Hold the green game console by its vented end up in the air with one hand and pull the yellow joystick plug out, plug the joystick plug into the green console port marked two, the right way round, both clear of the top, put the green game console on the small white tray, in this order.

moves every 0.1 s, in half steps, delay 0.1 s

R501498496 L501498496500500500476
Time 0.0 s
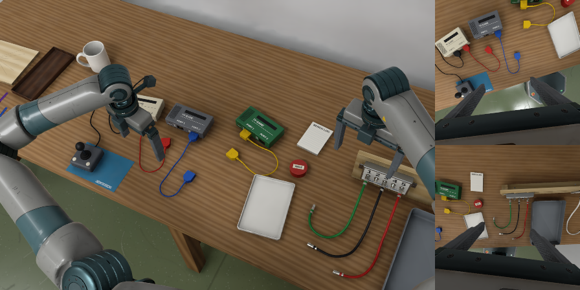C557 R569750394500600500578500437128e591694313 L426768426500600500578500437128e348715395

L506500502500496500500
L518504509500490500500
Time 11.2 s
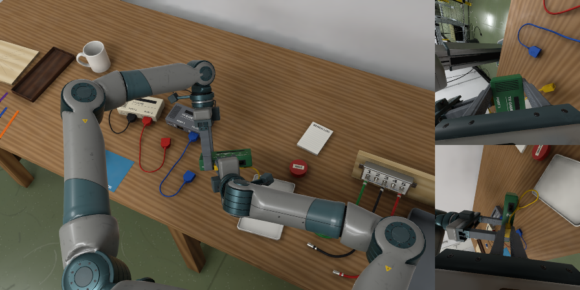C557 R478781415477566571502574432014e572735333 L470792422502574433497567574077e401714422

R501490490 L501498498502498501500
hold
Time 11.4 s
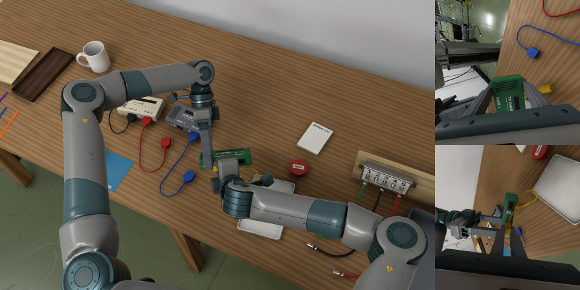C557 R478780413476566571502574433014e572734332 L470793423502575434495566575077e401714422

hold
L501496498
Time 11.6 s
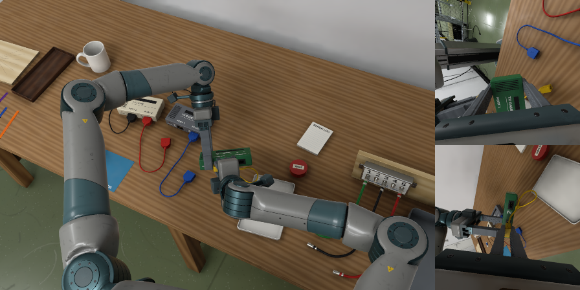C557 R478780413476566571502574433014e572734332 L470793423502575434495566575077e401713422

hold
R501498496
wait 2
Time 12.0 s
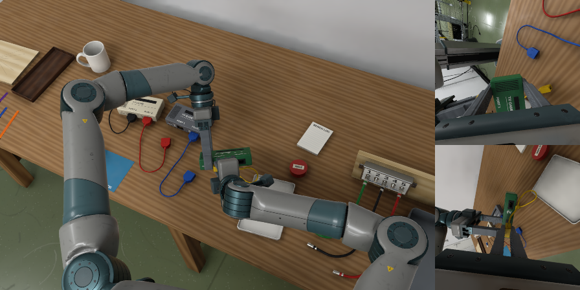C557 R478780413476566571502574433014e572734332 L470793423503575434495566575077e401713422

R506494493
R513492491
R525490490 L499496496
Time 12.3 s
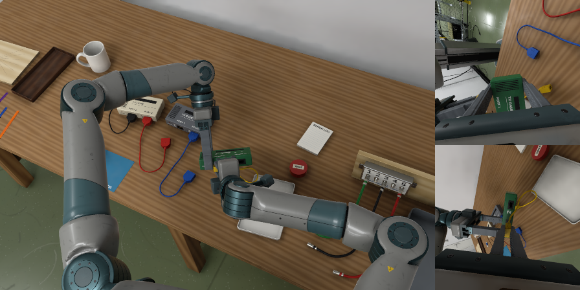C557 R478780413476566571502574433014e572734332 L470793423503575434495566575077e401713422

R538490490e532490480 L500494494501502498500
R552492493e540488474 L500492492499502498500
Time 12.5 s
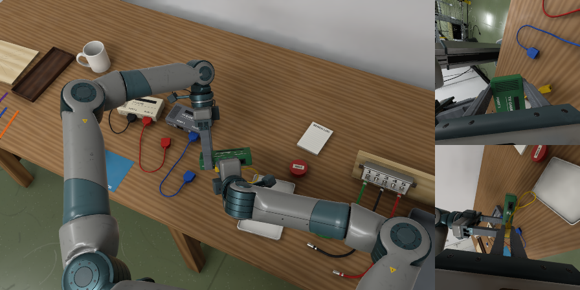C557 R480779412476566571502574433014e574733331 L470793423503575434495566575077e401713422

R559496495e543488470 L501490490
R556500501 L501490490497502497500
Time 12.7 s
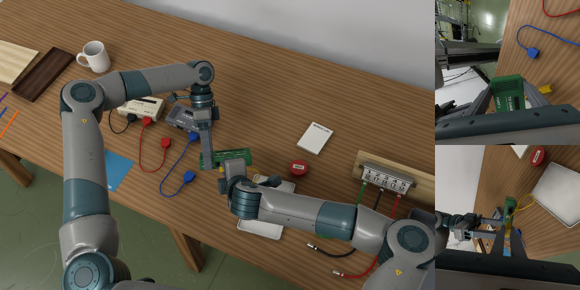C557 R484778412476566571502574433014e577732329 L470793423502575434496566575077e401714422

R546502504
R533504507 L500492494
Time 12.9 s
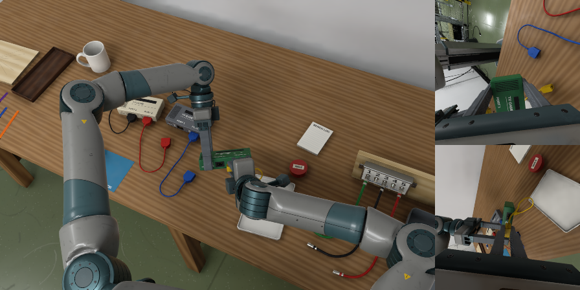C557 R488778412476566571502574433014e581731327 L470792422503575434496567575077e401714422

R519504505
hold
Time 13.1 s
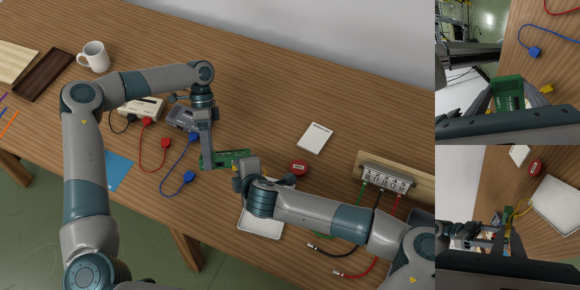C557 R492779413476566571502574433014e583731325 L470792422503574433497567574077e401714422

hold
hold
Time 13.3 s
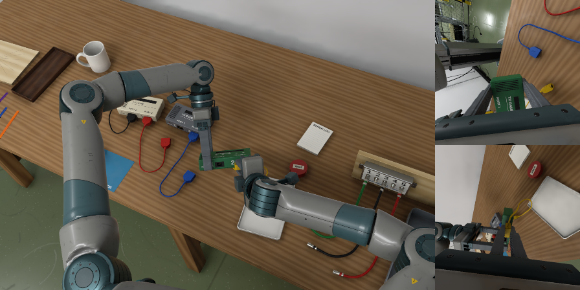C557 R493779413476566571502574432014e583732325 L470792422503574433497567574077e400714422

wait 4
R501498498501496502500
R502498501501494504500
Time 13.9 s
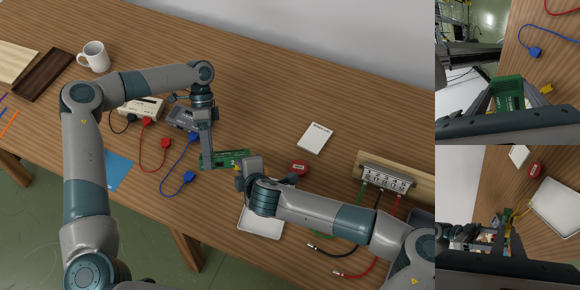C557 R493779413476566571502574433014e583732325 L470792422503574433497567574077e400714422

R501500502501494504500
R501502502
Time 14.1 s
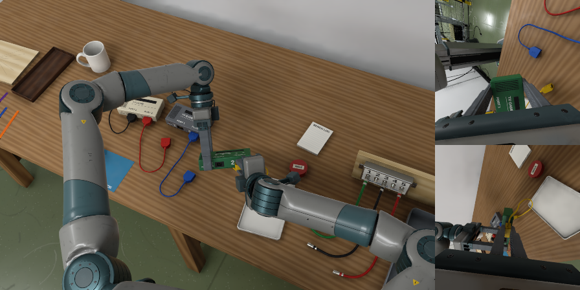C557 R493779414474566571503574433014e584732324 L470792422503574433497567574077e400714422

R499504504
R500506506
